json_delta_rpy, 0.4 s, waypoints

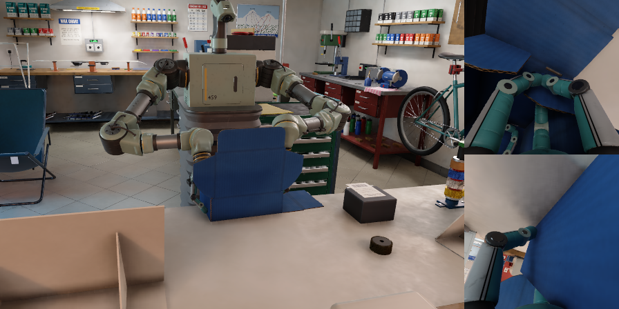R 507 -128 877, 62 4 -78, 1 100 7, 6, tips 0 -15 146, 7 5 145, -5 6 146. L 483 89 888, -6 -10 -99, 49 86 -12, 0, tips 0 6 145, 6 -2 145, -8 -5 146. Base. Camera 1543 -328 1393, -92 24 -30, 24 97 2

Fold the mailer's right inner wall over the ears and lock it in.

{"right": {"position": {"x": 0.8, "y": -1.4, "z": -7.0}, "rotation": {"roll": 0.0, "pitch": -2.3, "yaw": -1.1}, "grip": 0.08, "thumb": {"thumb_x": 0.0, "thumb_y": -3.3, "thumb_z": 0.0}, "index": {"index_x": 3.5, "index_y": 1.6, "index_z": 0.3}, "middle": {"middle_x": -3.5, "middle_y": 1.8, "middle_z": 0.1}}, "left": {"position": {"x": 0.3, "y": 1.1, "z": -3.5}, "rotation": {"roll": 0.1, "pitch": 0.5, "yaw": -0.1}, "grip": 0.07, "thumb": {"thumb_x": 0.0, "thumb_y": -13.0, "thumb_z": -8.7}, "index": {"index_x": -21.0, "index_y": 9.2, "index_z": -14.2}, "middle": {"middle_x": 22.0, "middle_y": 13.1, "middle_z": -15.8}}}
